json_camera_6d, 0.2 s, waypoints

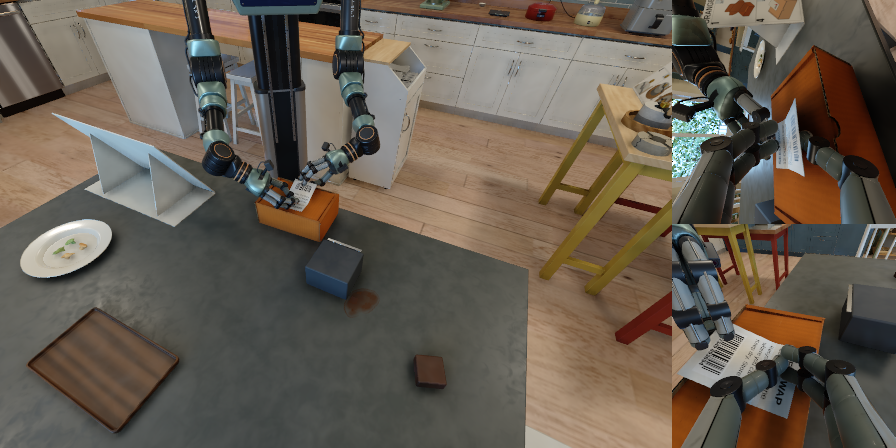R -129 -70 936, 81 45 39, -4 69 -72, 0, tips 0 -4 144, 12 5 146, -12 2 143. L -93 -131 978, -83 56 -1, 24 38 89, 20, tips 0 22 146, 12 -14 147, -12 -14 146. Base. Camera 1469, 3 -72 -69
{"right": {"position": [-0.129, -0.070, 0.936], "rotation": [0.591, -0.564, -0.577, -0.041, 0.693, -0.719], "gripper": 0.000, "thumb": [0.000, -0.004, 0.144], "index": [0.012, 0.005, 0.146], "middle": [-0.012, 0.002, 0.143]}, "left": {"position": [-0.093, -0.131, 0.978], "rotation": [-0.500, -0.737, 0.455, 0.245, 0.384, 0.890], "gripper": 0.020, "thumb": [0.000, 0.022, 0.146], "index": [0.012, -0.014, 0.147], "middle": [-0.012, -0.014, 0.146]}, "base": [0.000, 0.000, 0.000]}

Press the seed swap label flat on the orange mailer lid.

{"right": {"position": [-0.131, -0.067, 0.940], "rotation": [0.599, -0.558, -0.574, -0.042, 0.694, -0.718], "gripper": 0.000, "thumb": [0.000, -0.002, 0.143], "index": [0.012, 0.005, 0.145], "middle": [-0.012, 0.006, 0.146]}, "left": {"position": [-0.082, -0.146, 0.992], "rotation": [-0.498, -0.741, 0.451, 0.243, 0.381, 0.892], "gripper": 0.027, "thumb": [0.000, 0.027, 0.145], "index": [0.012, -0.021, 0.147], "middle": [-0.012, -0.021, 0.146]}, "base": [0.000, 0.000, 0.000]}
